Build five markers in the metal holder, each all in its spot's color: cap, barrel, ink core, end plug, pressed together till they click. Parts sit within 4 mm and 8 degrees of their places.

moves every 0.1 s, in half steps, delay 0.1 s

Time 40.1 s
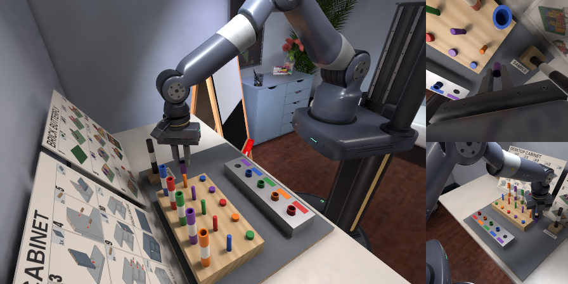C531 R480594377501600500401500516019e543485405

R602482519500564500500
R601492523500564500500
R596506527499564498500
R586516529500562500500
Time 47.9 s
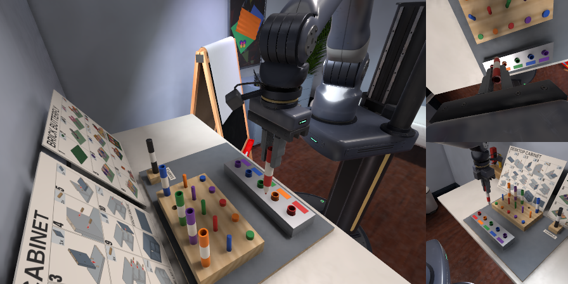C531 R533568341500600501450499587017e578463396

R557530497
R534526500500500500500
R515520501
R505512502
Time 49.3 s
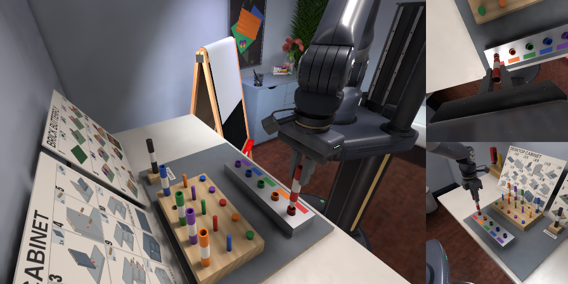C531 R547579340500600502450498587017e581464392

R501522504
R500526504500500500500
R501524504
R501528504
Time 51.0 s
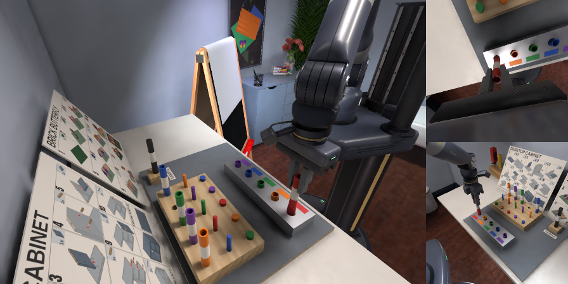C531 R547585341501600502450499587017e580466389

hold
hold
hold
hold
R484496493
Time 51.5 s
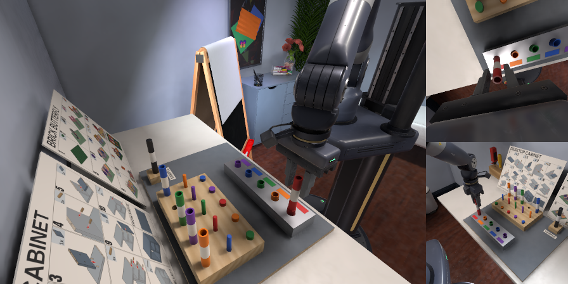C531 R547586340501600502450499587032e579466389

R465494481498500501500
R439492466
R418492455
R408494450
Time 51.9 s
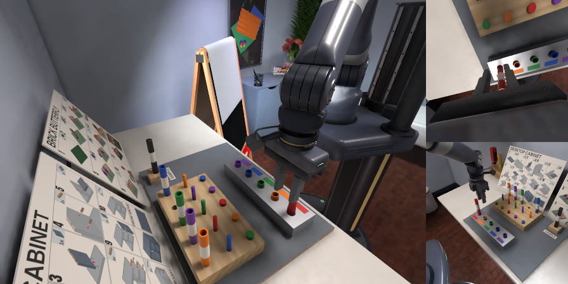C531 R537585335501600501450499587032e576469387

R404496447
R404498447
R407500448
R408502450
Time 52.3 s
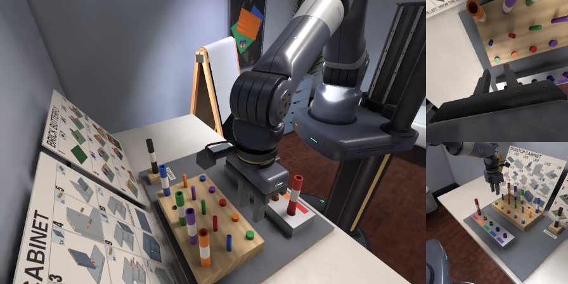C531 R516584322501600501450499587032e564482379

R415506452
R428512459
R445516468
R468514483
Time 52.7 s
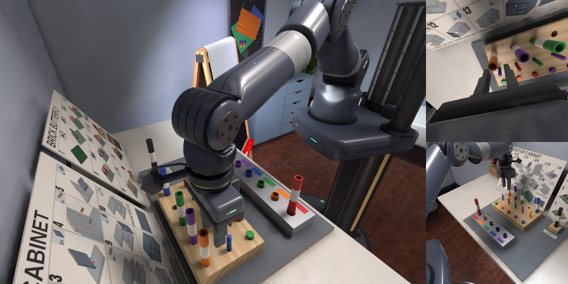C531 R499587312501600501450499587032e554501372

R486514492
hold
R500500500
R501498502
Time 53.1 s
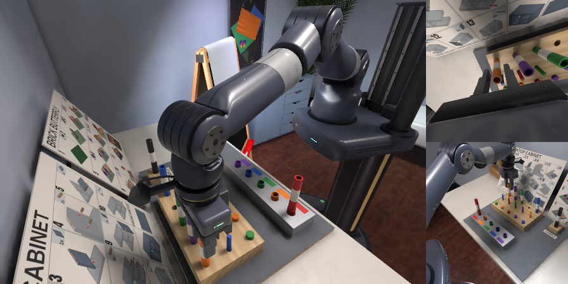C531 R495590310501600501450499587032e551509370

hold
R501498502500498500468
R503498501
hold
hold
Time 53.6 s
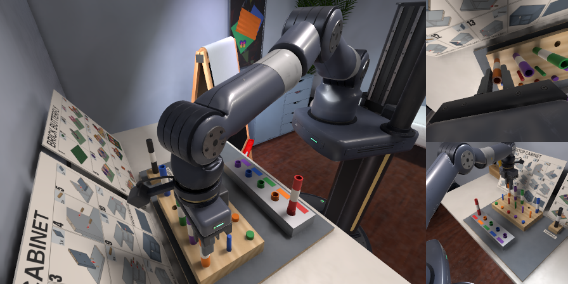C531 R495590310501600501449499586018e551509370

hold
hold
R501498504
hold
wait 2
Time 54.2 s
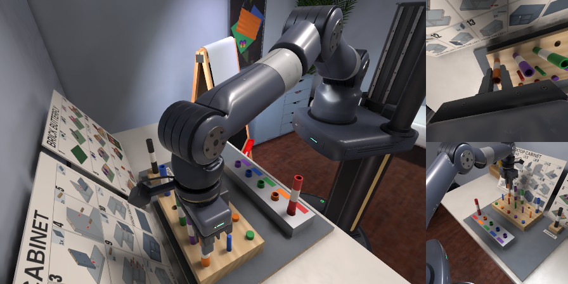C531 R495590310501600501449499586017e551509370

R501482502
R503462501499500503500
R503442503
R510430509500500500500
R525424527
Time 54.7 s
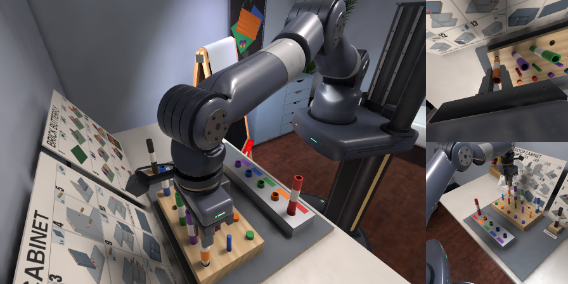C531 R496583310499600500449499586017e552505371

R545424545
R564440561
R574464570
R578484575
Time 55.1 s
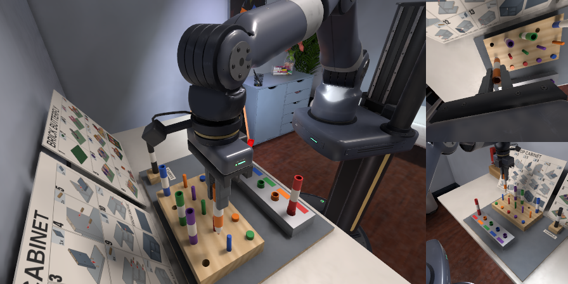C531 R504568319500600500449499586017e560486379

R581496576
R583506575
R581514576
R578522573
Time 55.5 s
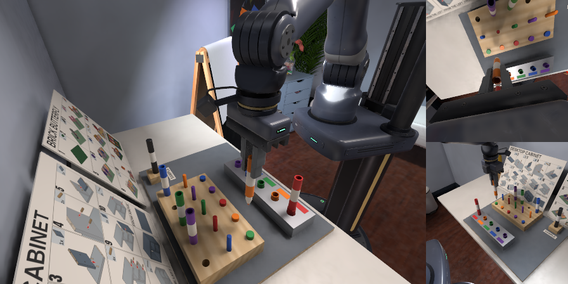C531 R521567335500600500449499586017e571469391

R571526567
R558528555
R542528542
R525524525
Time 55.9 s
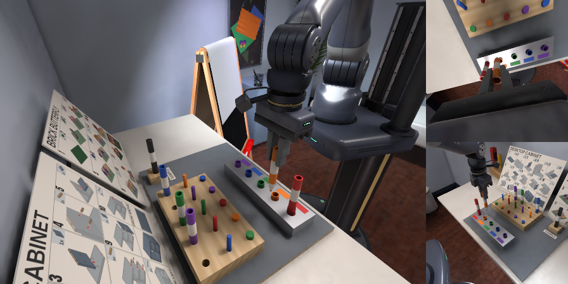C531 R536572349500600501449499586017e580461399

R511518513
R504512505
hold
R501500502
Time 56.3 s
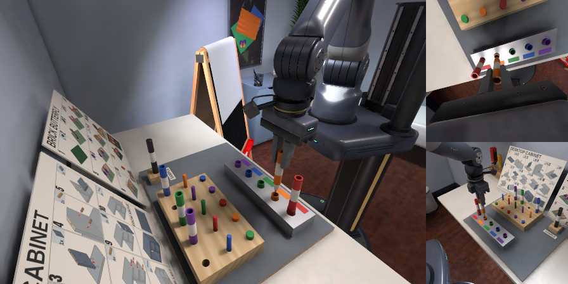C531 R540577352500600501449499586017e580461399

hold
hold
R501506502500502500500
R498512501499502498500
R499518503
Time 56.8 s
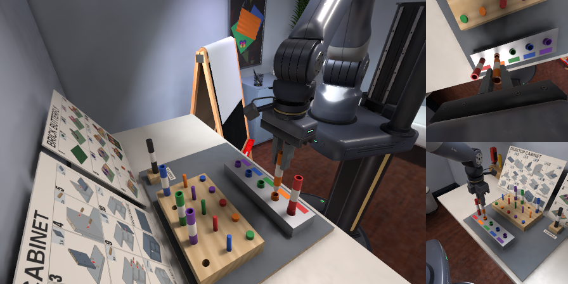C531 R540578352500600501450499586017e580461399

R501522502
R501524502
R501522502
R501522502
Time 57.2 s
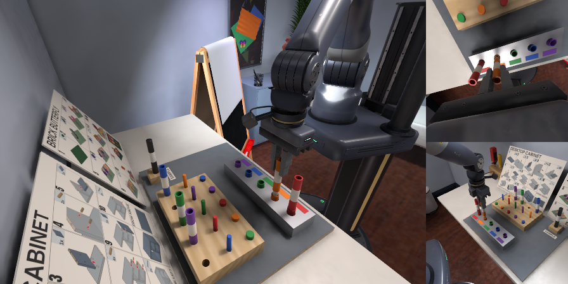C531 R540583352501600501450500587017e578463397

R501522502
R501526502
R501522502
R501516502
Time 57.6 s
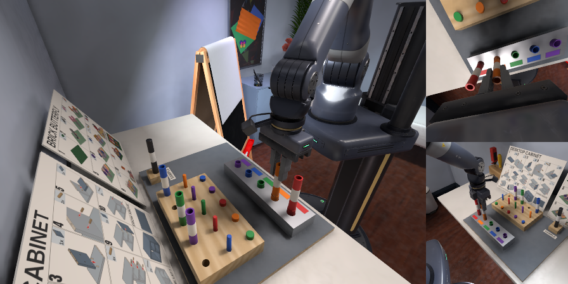C531 R540586352501600501450500587017e576464395

hold
R501502502500500500500
R501492502
R501490504
R501490504
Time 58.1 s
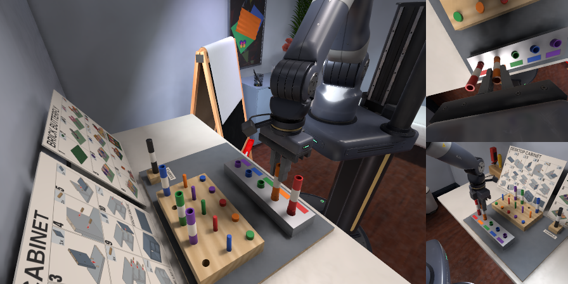C531 R540586352501600501450500587017e576464395

hold
hold
hold
R501502502
R501506502500500500515
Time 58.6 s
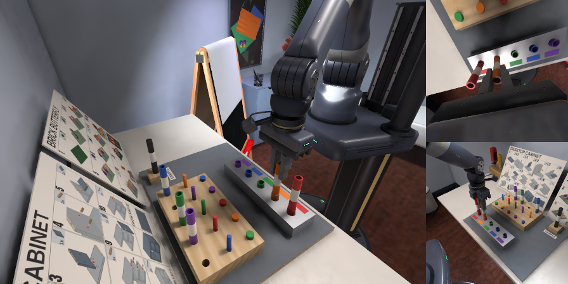C531 R540585352501600501450500587017e577464395

R501506502
hold
hold
hold
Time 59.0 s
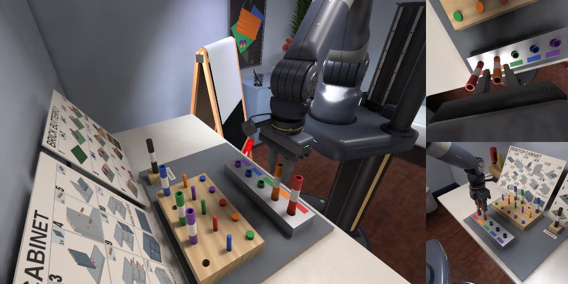C531 R540586352501600501450500587032e576464395

hold
R486496497
R469490493499500503500
R446484487
R425480484
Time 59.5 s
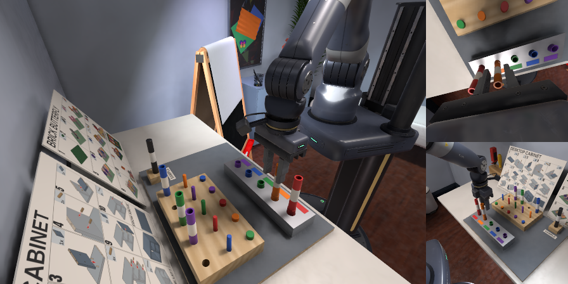C531 R535585351500600501450499587032e575465395

R409480482
R405484481
R404488479500500500500
R406496479
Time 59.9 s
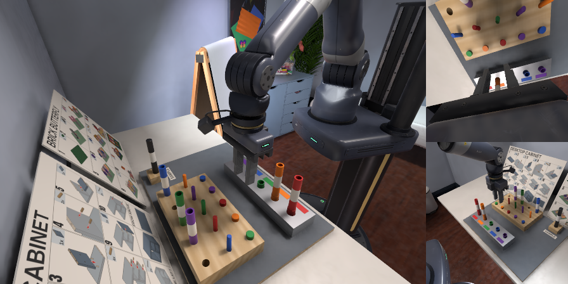C531 R515581346500600501450499587032e566471392

R405504477
R407512476
R415518475
R428524474
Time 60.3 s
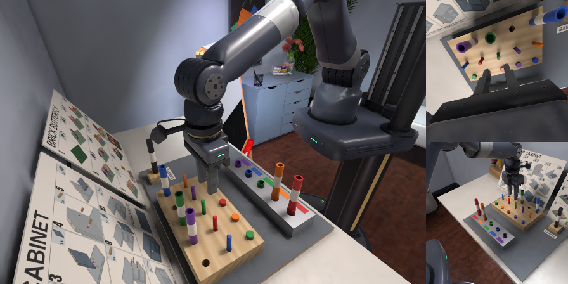C531 R495583340501600501450500587032e554483388

R441526476
R458522480
R474516489
R487510494
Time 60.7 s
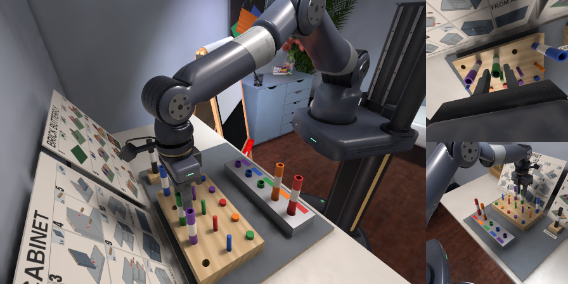C531 R483588334501600501450499587032e545498383

R496504500
R501500502
hold
hold
R503498501500498500468
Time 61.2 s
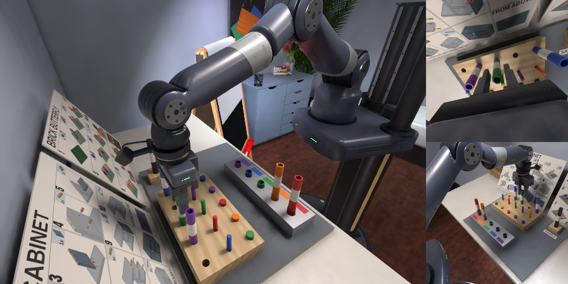C531 R482590334500600501450499587032e544501383

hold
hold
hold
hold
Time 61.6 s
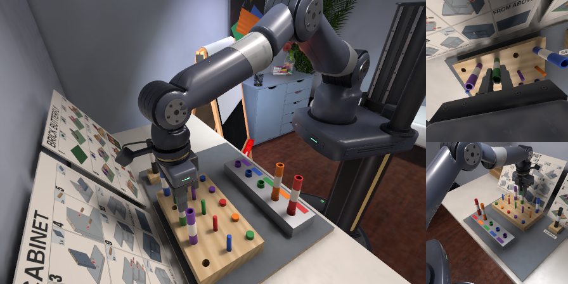C531 R482590334500600501449499586017e544501383

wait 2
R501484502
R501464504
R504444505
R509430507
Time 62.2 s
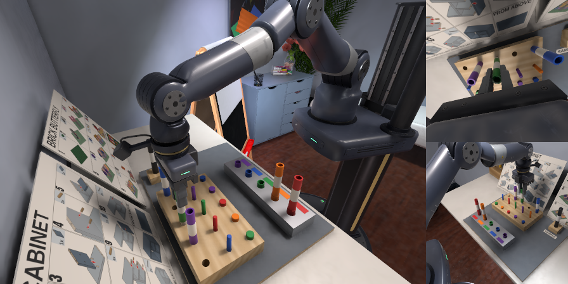C531 R482585334500600501449499586018e545499383

R530424516
R553426531
R573444545
R584464551
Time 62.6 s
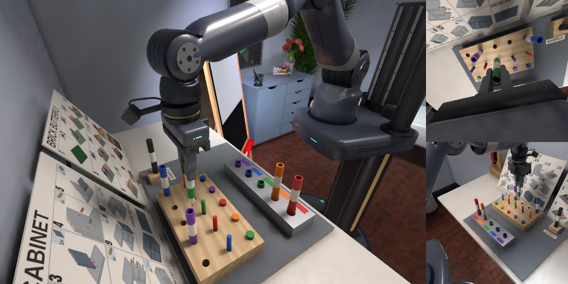C531 R490570339500600501449499586017e551487387

R591482553
R594494554
R594504556
R593512556
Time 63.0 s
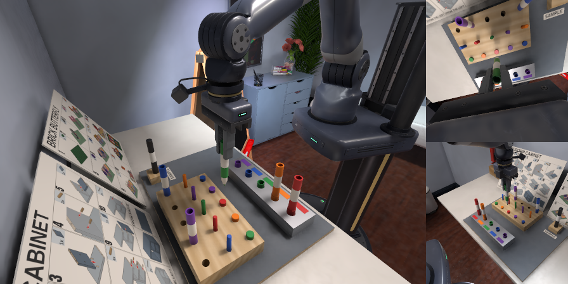C531 R509567350500600501449499586017e565469397

R589520553
R581526548
R565528539
R548526529
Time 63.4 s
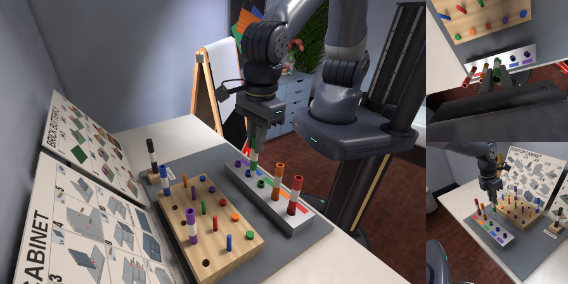C531 R528572361500600501449499586017e576460404

R528522517
R514518509
R504512505
R501506502
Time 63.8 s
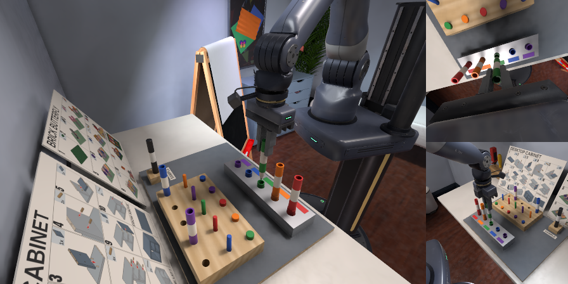C531 R533576364500600501449499586017e578459405

hold
hold
hold
R501504502500502500500
R501512502
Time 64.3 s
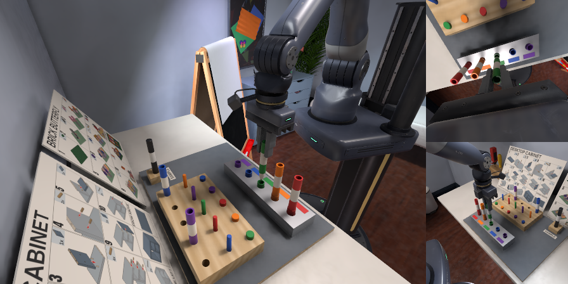C531 R533577364500600501449499586017e578459405

R501518502
R499522503
R501522502
R501522502
